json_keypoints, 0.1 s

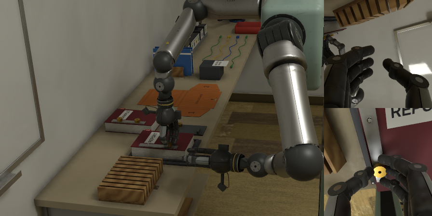R 494 -23 76, 0 1 -100, -10 -99 -1, 17, tips 0 -16 144, 23 9 143, 0 20 147, -23 9 143. L 357 201 138, 98 -18 -7, 19 91 37, 15, tips 0 18 144, 23 -15 146, 0 -15 146, -23 -15 146. Base. Camera -30 1720 956, 27 -89 -38, -96 -27 -6
{"right": {"points": [494.2, -24.1, 196.0, 495.8, -4.3, 76.2, 491.9, -41.6, 75.9], "thumb": [0.0, -15.5, 143.8], "index": [23.0, 9.2, 143.2], "middle": [0.0, 19.6, 146.7], "ring": [-23.0, 8.7, 143.4]}, "left": {"points": [238.8, 222.8, 146.0, 360.0, 216.8, 144.3, 353.2, 185.0, 131.5], "thumb": [0.0, 17.5, 144.4], "index": [23.0, -15.0, 146.0], "middle": [0.0, -15.2, 146.3], "ring": [-23.0, -15.3, 146.3]}, "base": [0.0, 0.0, 0.000]}

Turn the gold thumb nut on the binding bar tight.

{"right": {"points": [493.7, -26.0, 196.3, 500.6, -15.9, 76.4, 487.3, -34.0, 76.2], "thumb": [0.0, -3.6, 138.8], "index": [23.0, 9.9, 143.8], "middle": [0.0, 8.6, 143.7], "ring": [-23.0, 9.4, 144.0]}, "left": {"points": [238.8, 222.4, 146.3, 359.9, 216.4, 144.5, 353.1, 184.7, 131.7], "thumb": [0.0, 17.6, 144.2], "index": [23.0, -15.8, 146.1], "middle": [0.0, -15.1, 146.2], "ring": [-23.0, -15.5, 145.9]}, "base": [0.1, -0.1, -0.001]}
